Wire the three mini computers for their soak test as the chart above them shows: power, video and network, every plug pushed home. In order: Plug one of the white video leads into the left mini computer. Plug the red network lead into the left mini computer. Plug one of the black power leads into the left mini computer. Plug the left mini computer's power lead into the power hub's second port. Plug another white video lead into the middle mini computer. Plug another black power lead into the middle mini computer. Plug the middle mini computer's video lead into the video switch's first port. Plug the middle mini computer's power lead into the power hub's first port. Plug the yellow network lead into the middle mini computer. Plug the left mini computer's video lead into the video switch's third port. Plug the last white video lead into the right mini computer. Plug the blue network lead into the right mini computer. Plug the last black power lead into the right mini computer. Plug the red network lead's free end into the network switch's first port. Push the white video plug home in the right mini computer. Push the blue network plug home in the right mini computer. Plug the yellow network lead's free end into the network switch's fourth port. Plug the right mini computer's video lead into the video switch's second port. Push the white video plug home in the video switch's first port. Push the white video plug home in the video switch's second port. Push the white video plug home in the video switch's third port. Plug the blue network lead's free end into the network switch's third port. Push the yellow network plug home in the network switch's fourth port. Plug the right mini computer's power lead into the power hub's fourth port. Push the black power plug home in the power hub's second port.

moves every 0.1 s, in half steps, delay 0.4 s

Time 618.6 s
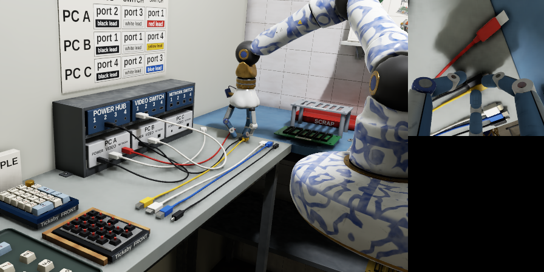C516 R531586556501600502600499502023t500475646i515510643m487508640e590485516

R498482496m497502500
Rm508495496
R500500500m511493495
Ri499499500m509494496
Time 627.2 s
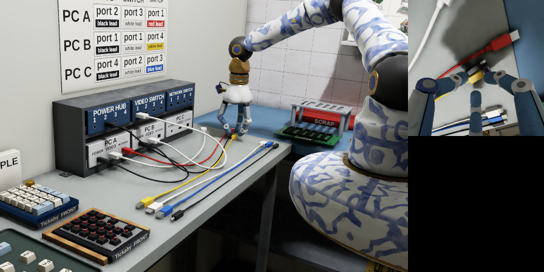C516 R526584557501600501599499514028t500478647i519511647m481511647e587486517

R494498491531496489500
R493498490531496488500
R494498491531494488500
R494498491531494488500
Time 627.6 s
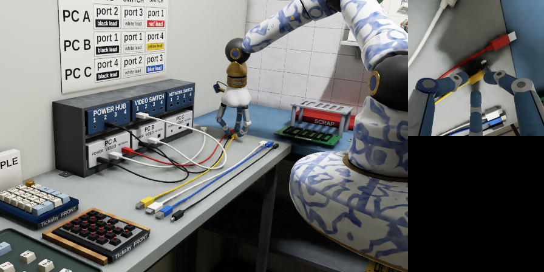C516 R525584556506598521598490517028t500478647i519511647m481511647e582478512

R494498491531494488500
R493500490530494490500
R493500490530494490500
R494500491530494490500
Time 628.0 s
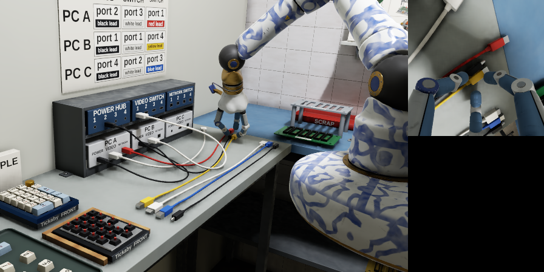C516 R524583554513590542596479517028t500478647i519511647m481511647e572473506

R496508495519496494500
R498516499
R502516501
R502512501
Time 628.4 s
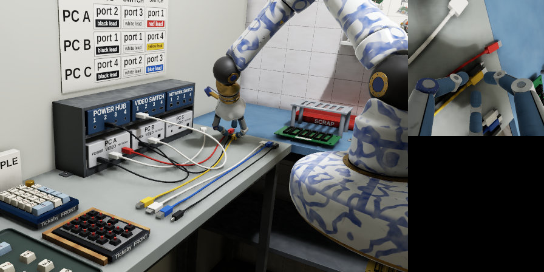C516 R523583553516578561594469515028t500478647i519511647m481511647e563472501

R508506499
R515502496
R519500494
R516500495
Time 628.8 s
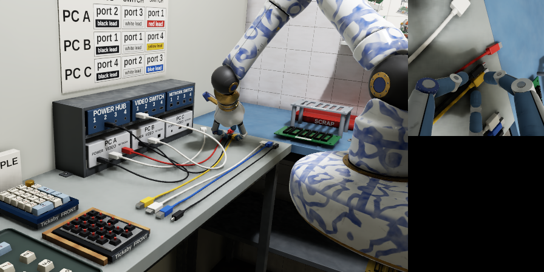C516 R523586553517576563593467514028t500478647i519511647m481511647e561474502

R510500497
R504498501497502500500
R502492507482502504500e531492508
R502486511464502508500e556488512
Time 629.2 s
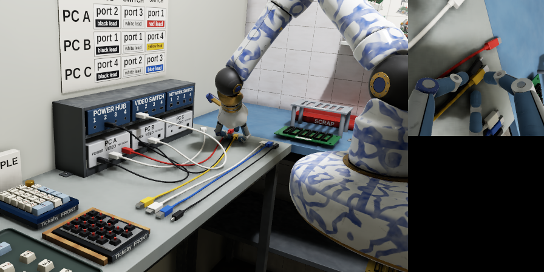C516 R526586552516576563593467515028t500478647i519511647m481511647e562473502

R499484514454500511500e566494519
R495488516452500514500e567510528
R496492519452500514500e565528539
R494496521452500514500
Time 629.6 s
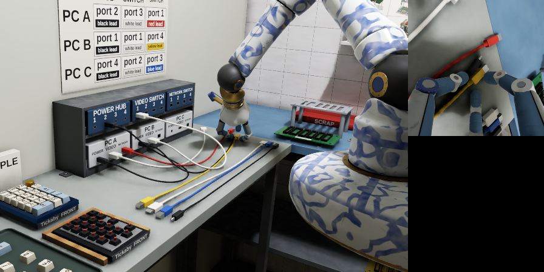C516 R527585553515583553594472517028t500478647i519511647m481511647e568471503

R494500521452500514500
R493502520454500515500
R496502512470498510500
R499500504
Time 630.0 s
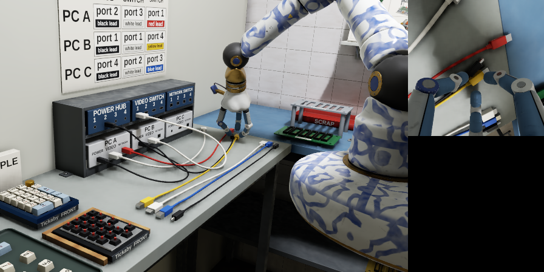C516 R525583556507597523596487524028t500478647i519511647m481511647e580476510

R500500500499500502500
hold
R501500498503500500500t500497500i502501500m498501500
R499498494512500497500t500496500i504502500m497502500
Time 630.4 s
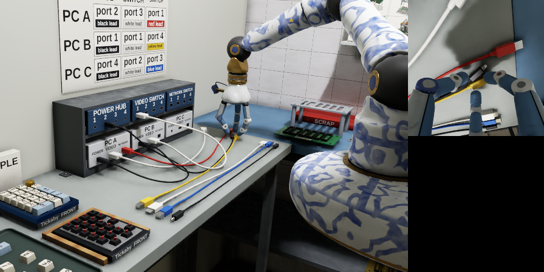C516 R524584558501600501596499526028t500478647i519511647m481511647e585486517

R500498493525500494500m497502500
R500498490532500491500
R502498491532500491500
R500498490532500491500
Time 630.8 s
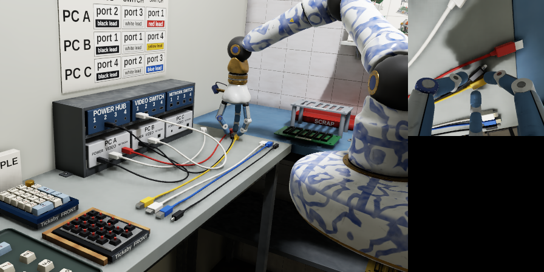C516 R525584558501600503597498526030t500477647i520511647m480511647e586485516

R500498490532500491500
R500498490532500491500
R502500491532500491500
R500500490532500491500
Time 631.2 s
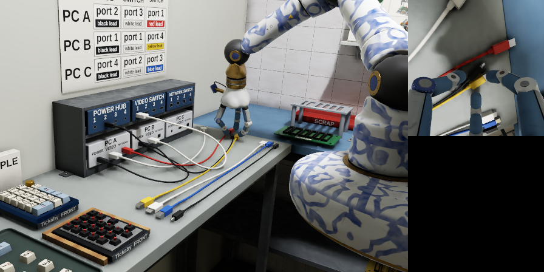C516 R525583556506597524596488524036t500474647i523513647m478513647e581477511

R500498487530500490500
R503496480530500490500
R503496472530500493500
R502506481521500496500
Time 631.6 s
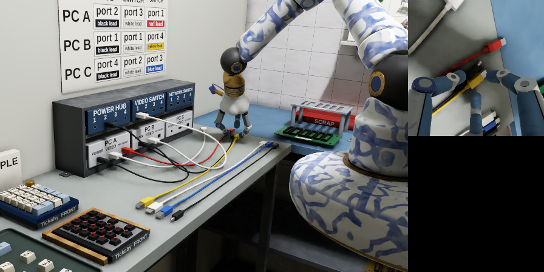C516 R525583555512587548595476520036t500474647i523513647m478513647e569470503

R500516493
R502518501
R503512500
R510506497
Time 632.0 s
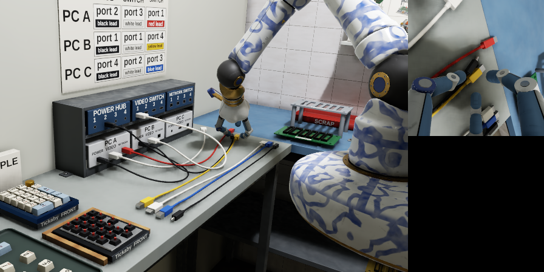C516 R526583551516576563594468514036t500474647i523513647m478513647e561470499

R516502495
R522500494
R522500494
R522500494
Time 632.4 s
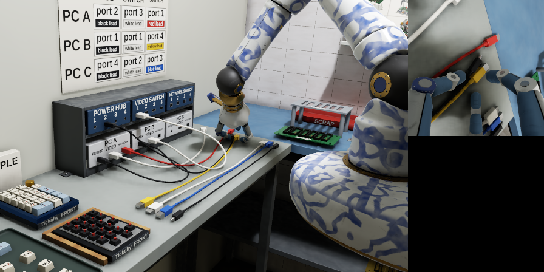C516 R527586551517575563593467514036t500474647i523513647m478513647e560471500

R521498496
R522500494
R519500494e513496502
R512500497
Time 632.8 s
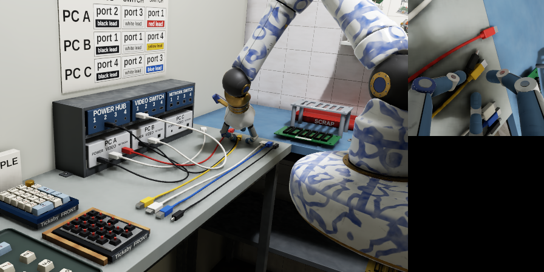C516 R531586549517575563593467514036t500474647i523513647m478513647e562470499

R504498501497498500500t500503500i497499500m503498500
R498494506480494503500t500503499i497498499m504498499
R492488514462488507500t500506498i492496497m508496497
R486486522453484509500t500509497i489493495m512494495
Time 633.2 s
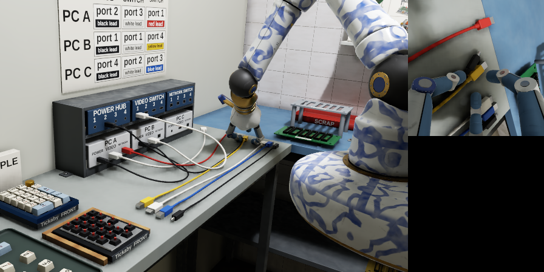C516 R535586548517575563593467514036t500474647i523513647m478513647e565469499

R478488526453482509500t500500501i500500501m501500500
R471492528451482508500t500501500i499499500m502499500e567538551
R467496530450482507500t500496502i505503503m493503503
R465500533450482507500
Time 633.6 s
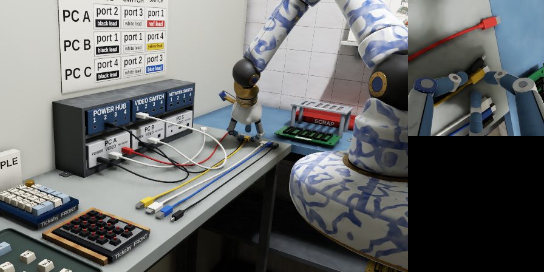C516 R533584550510588547593475527022t500480645i516509644m485509644e573466500

R464502531454484505500
R477502518469490504500m498501501
R491502506
hold
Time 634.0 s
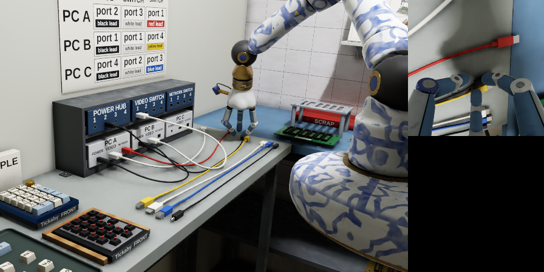C516 R527583555503598520590489543023t500480646i517509645m484509645e582472508

R500500500500500500500
hold
hold
R508502503500492500500
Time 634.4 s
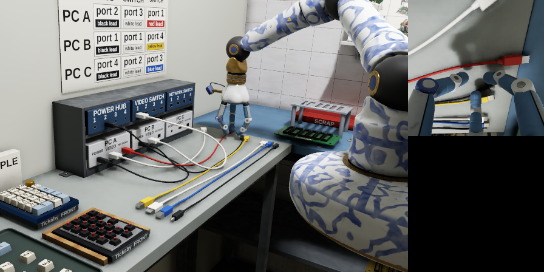C516 R523584558500600502587499549028t500478647i519510646m481511647e584485516

R515506506500484500500
R515508506500480500500
R509508504500480500500
R503510502500488500500
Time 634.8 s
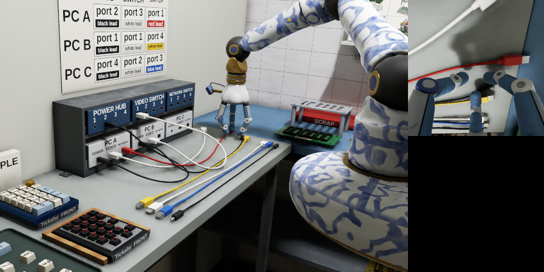C516 R523584558500600502587499550028t500478647i519510646m481511647e584485516

R502514501
R500518503m500503501
R499520502m499504502
R498520503
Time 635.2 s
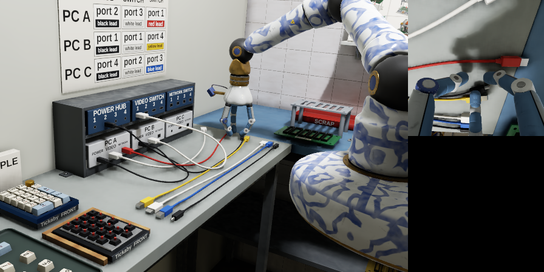C516 R526585559500600502579499561027t500478647i519510646m481509646e586486517

R499520502t500503500i498499500
Rt500505500i496498500m497504505
Rt500505500m497504505
Rt500505500i496498500m496503505
